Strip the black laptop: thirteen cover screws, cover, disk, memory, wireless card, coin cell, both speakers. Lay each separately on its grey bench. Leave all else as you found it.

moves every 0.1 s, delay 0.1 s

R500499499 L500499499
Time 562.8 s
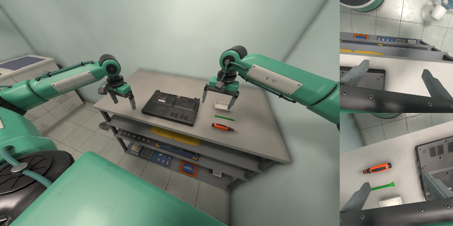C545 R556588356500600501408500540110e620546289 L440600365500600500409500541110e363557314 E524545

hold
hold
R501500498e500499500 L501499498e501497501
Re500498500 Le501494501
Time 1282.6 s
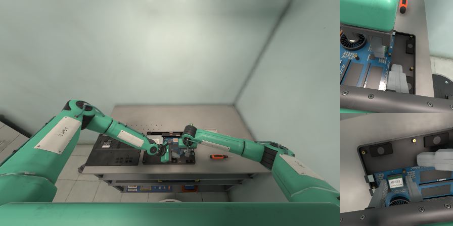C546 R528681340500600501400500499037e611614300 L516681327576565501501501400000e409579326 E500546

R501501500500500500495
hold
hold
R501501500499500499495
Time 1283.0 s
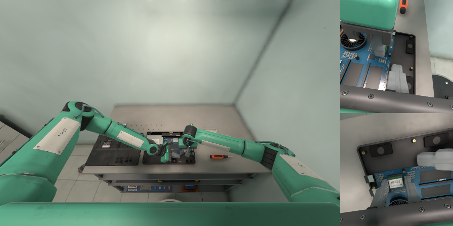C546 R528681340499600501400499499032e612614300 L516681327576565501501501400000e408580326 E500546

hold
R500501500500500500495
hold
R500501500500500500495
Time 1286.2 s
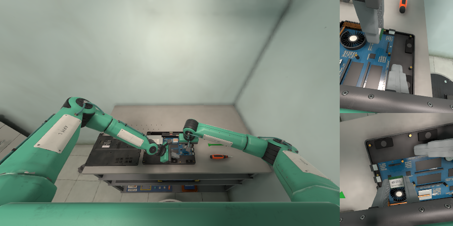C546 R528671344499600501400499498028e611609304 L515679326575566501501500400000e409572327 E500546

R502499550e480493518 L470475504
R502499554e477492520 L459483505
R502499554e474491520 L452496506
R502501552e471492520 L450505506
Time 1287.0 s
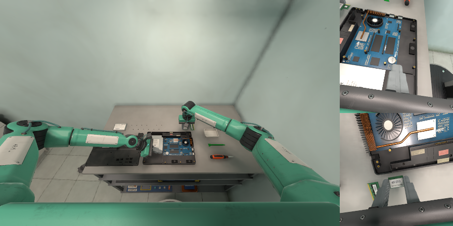C546 R530677386499600500400499498028e590605317 L486673331575566501501500400000e373584302 E500546

R501521508 L502499499
R501513501
R501505499
R501502499
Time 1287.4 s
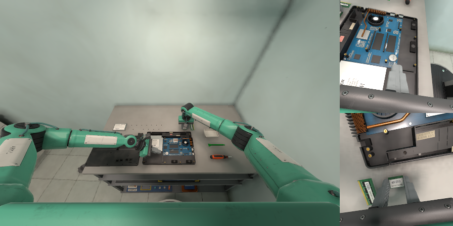C546 R530685389499600500400499498028e586607317 L486673331575566501501500400000e373584301 E500546

R500501499
R500500499500500500512
hold
hold
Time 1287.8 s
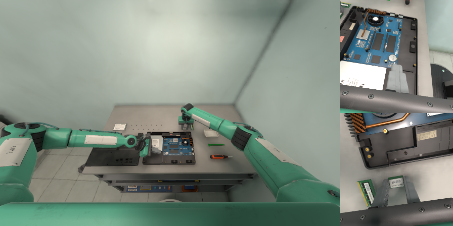C546 R530686389500600501400500498040e586607317 L486673331575566501501500400000e373584302 E500546

hold
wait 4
R501497499
R501493498500501500500
R499485497501505501500
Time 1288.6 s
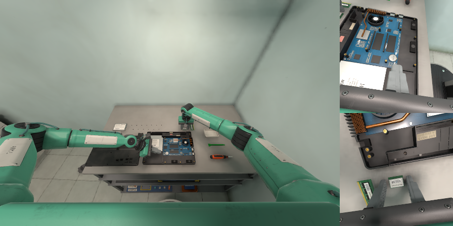C546 R530684389500600500400500499040e586606317 L486673331575566501501500400000e373584301 E500546

R497479494501510502500
R493477490502519504500
R490477486503528506486e515508490
R488480482503534508500
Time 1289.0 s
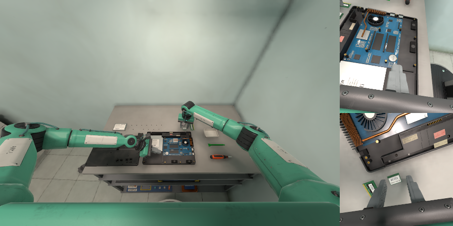C546 R527675386495600505404494526034e593607315 L486673331575566501501500400000e373584302 E500546

R486483479503537509500
R483488475502537509500
R480494470501537510500
R479498467501537511500e505526475
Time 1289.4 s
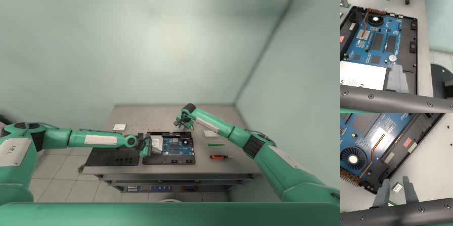C546 R520670375486598513433480572026e599614307 L486673331575566501501500400000e373584302 E500546

R478500466500537512500e501530472
R478501466499536513500
R477501466498536514500
R477500466497536515500
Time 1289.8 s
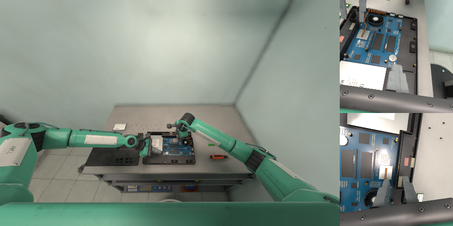C546 R511670361477595523484473595026e600626295 L486673331575566501501500400000e373584302 E500546

R477500466496535516500e489531464
R478500466496534516500e486532460
R478501466495534517500
R479500467494533517500
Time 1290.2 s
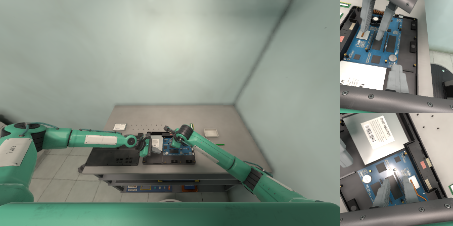C546 R501671347468590531539483591026e594640278 L486673331575566501501500400000e373584302 E500546

R481500470494530516500
R486500478496522512500
R491500486498514507500
R496499493499507504500
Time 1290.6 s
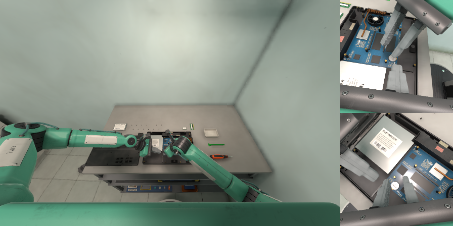C546 R495671337463585537569498572026e588647264 L486673331575566501501500400000e373584302 E500546

hold
hold
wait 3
R501500499
hold
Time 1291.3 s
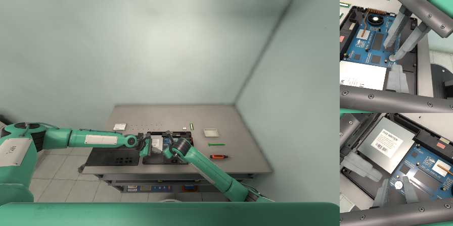C546 R495671337463585537570500571026e588648263 L486673331575566501501500400000e373584302 E500546

hold
R501499499
hold
R501501499 L501501499
R501505499 L501504499
R500511499 L501509499
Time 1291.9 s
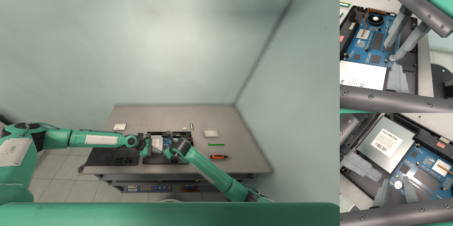C546 R495672337463585537570500571026e588648262 L486674331575566501501500400000e373585302 E500546

R500516499 L501514499
R501516499 L501517498
R501514499 L500515499
R501509499 L500511499
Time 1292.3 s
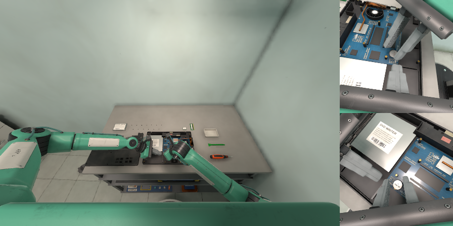C546 R495679337463585537570500571026e588648260 L486680331575566501501500400000e374591300 E500546

R501506499e502498502 L500508499
R501503499e502498504 L501506499
L500508498
hold
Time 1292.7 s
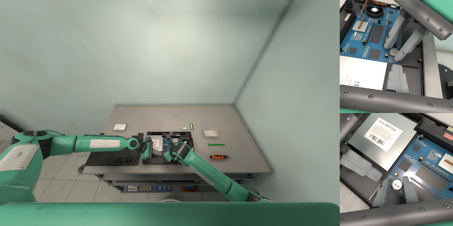C546 R495681337463585537570499571027e589648261 L487681332576565501501501400000e374593300 E500546

R500501500500500500497
R500501500500500500496
hold
R500501500500500500497
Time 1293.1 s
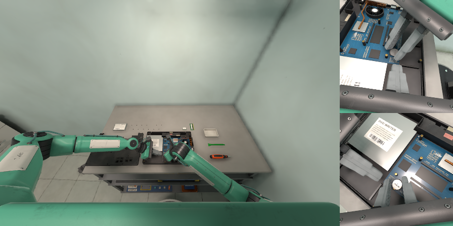C546 R495681337463585537570499571023e589648262 L487681332576565501501501400000e374594299 E500546

hold
R500501499500500500497
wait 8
R500500499
R500499499 L499509498
R500497499
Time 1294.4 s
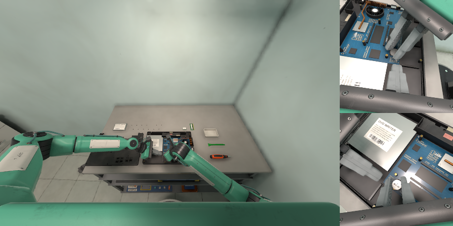C546 R495681337463585538570499571018e589648261 L487681332576564501501501400000e374594299 E500546

R500494499 L499510497
R500491499 L499511497
R501492500
R501492501 L498512497
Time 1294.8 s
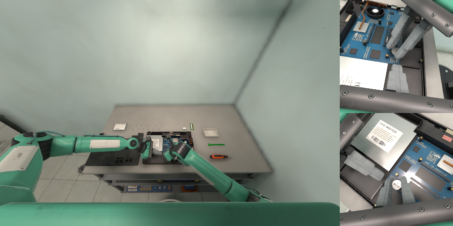C546 R495678337463585538570499571018e589648262 L487681333577564501501501400000e374594299 E500546

R500490500
R500487500 L498511497
R500484500 L499510496
R500487500 L499507497
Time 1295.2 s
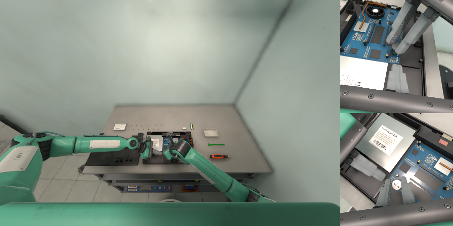C546 R495673337463585538570499571018e589647264 L486681332577564501501501400000e374594299 E500546

R500491500 L499505497
R501495500 L500503497
hold
L500502499
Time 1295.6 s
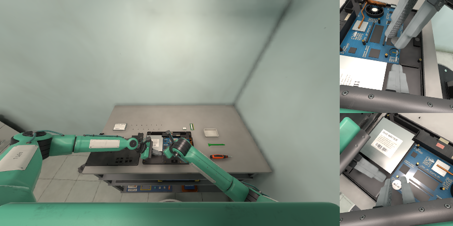C546 R495670337463585537570499571018e589647264 L486681331576565501501500400000e374593299 E500546

hold
hold
hold
R503500506500502499500
R506500515499505499500
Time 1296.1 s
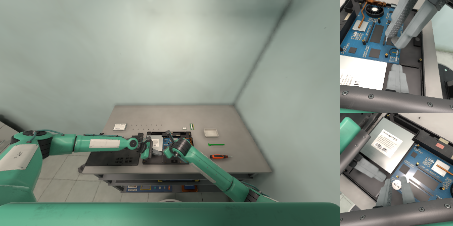C546 R495670337463585537570499571018e589647265 L486681332576565501501500400000e374593300 E500546

R512499529499509500500
R517499540499512500500
R519500546499514499500e495491526
R521500550499515499500e504482539
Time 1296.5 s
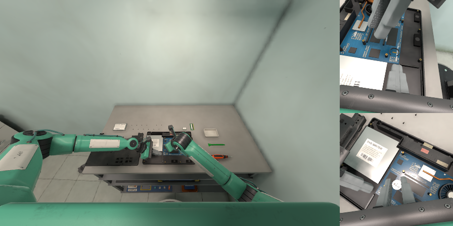C546 R500670351469586541580500560018e586645272 L486681332576565501501500400000e374593300 E500546

R522500551499516499500e508478542
R522500551500516499500e508475542
R521499550500516500500e506473541
R521499549500516500500e503473538
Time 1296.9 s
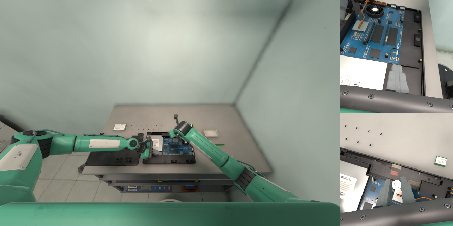C546 R509671373480587546592499540018e590634289 L486681331576565501501500400000e374593299 E500546

R522500550501516500500e501471538
R520504548502516500500e500469537
R519513544502516500500e494474530
R516521536502514500500e488480523
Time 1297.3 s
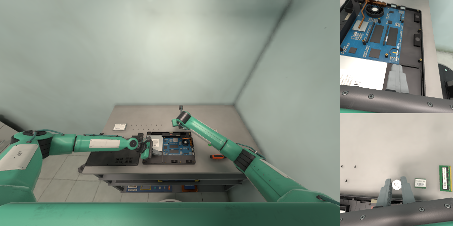C546 R517672395492586550599499517018e589622304 L486681331576565501501500400000e374592299 E500546

R511524525502511500500e487485517
R507522515501508500500e488490513
R504516506501504501500e492494508
R502509502e496496505
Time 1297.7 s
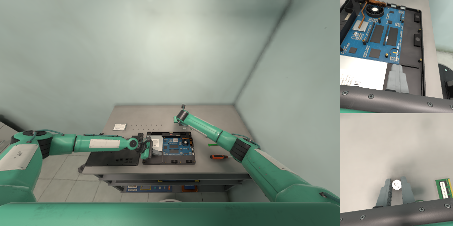C546 R521682405499585552600500502018e585617310 L486681331576565501501500400000e374592299 E500546

R501504499500500500500e498495504
R500503498e498495505
hold
R500501499500500500512
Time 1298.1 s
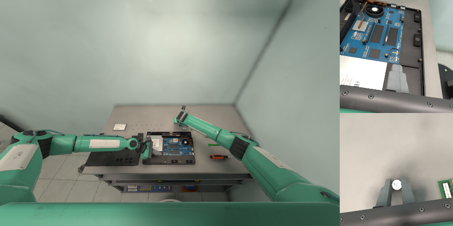C546 R521684406499585553600500501018e585616311 L486681331576565501501500400000e374593299 E500546

hold
R500501499
hold
hold
hold
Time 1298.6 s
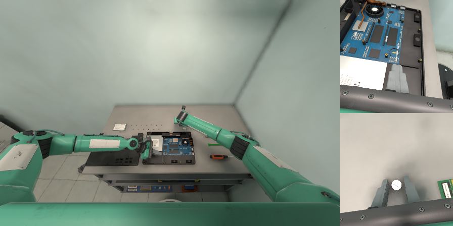C546 R522684406499585553600500501030e585616311 L486681331576565501501500400000e374593299 E500546

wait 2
R500498499
R499494498500499500500
R499487497499496498500
R499481493498492495500
R498480487497483491500
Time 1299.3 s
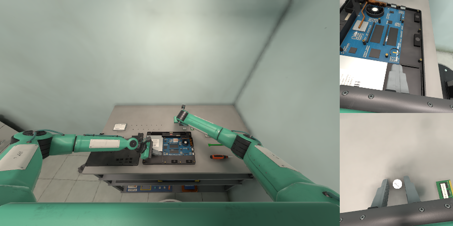C546 R521679404499586551600497507030e588614312 L486681331576565501501500400000e374593299 E500546

R498480482496475487500
R498481479495471485500
R496483477494469484517
R495487473493467483500
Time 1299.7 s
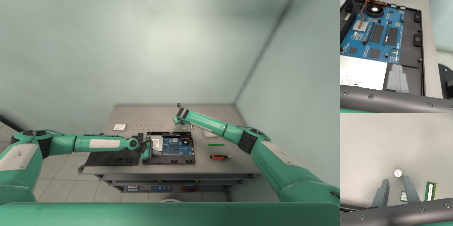C546 R520672396498589545585478547032e594606315 L486681331576565501501500400000e374593299 E500546

R495491470493466484500
R495495466494466486500
R495499464494466487500
R495501463493466488500
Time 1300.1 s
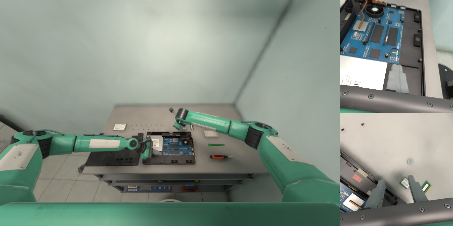C546 R518670382499593537545468583047e599600317 L486681331576565501501500400000e374593299 E500546

R493501463493465488500
R493501463494465489500
R494501462494465490500
R495501462493465491500
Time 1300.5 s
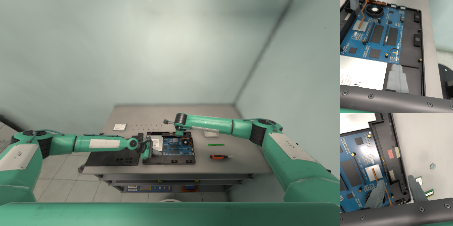C546 R515670366498596527491473596047e601595319 L486681331576565501501500400000e374593299 E500546

R494501463493464491500
R493501464494464492500
R493501463494464493500
R494500462494464494500
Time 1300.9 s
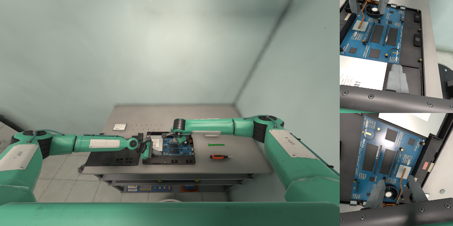C546 R512671350498598518440485578047e600591321 L486681331576565501501500400000e374593299 E500546

R494500462494464495500e495489507
R494501463493464496500
R494501463493464497500
R494500464494465498500
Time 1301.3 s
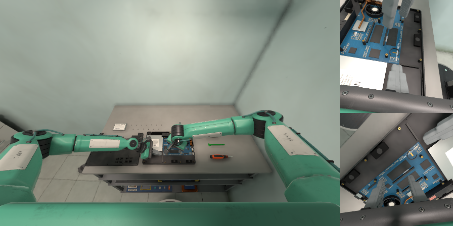C546 R509671334498600508407495536047e598587323 L486681331576565501501500400000e374592299 E500546

R495500467494468498500
R497500475496476498500
R498500485497485499500
R499500492498493499500
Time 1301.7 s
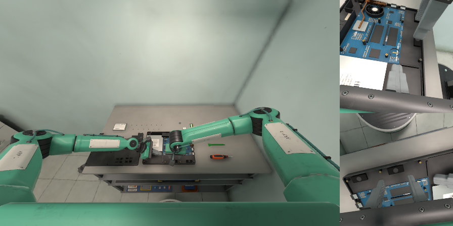C546 R508672323499600501400499500047e596585325 L486681331576565501501500400000e374592299 E500546

hold
hold
hold
R501504500 L500503498
R501509499 L500504498
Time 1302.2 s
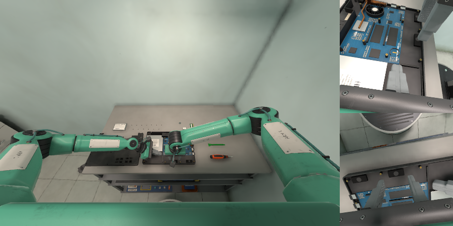C546 R508672323500600501400500498047e595585325 L486681331576565501501500400000e374592299 E500546

R501514499 L500505498
R500517500 L500506498
R500515500 L500507498
R501512499 L499508498
